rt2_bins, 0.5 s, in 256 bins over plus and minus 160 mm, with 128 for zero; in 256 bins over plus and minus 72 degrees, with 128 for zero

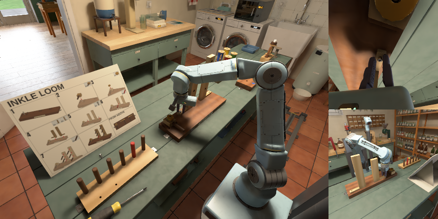R 516 42 54, -1 -4 -100, 87 49 -3, 17. Camera 140 576 601, 51 -57 -65, -72 -70 5

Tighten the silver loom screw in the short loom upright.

0 127 126 128 127 126 105 255
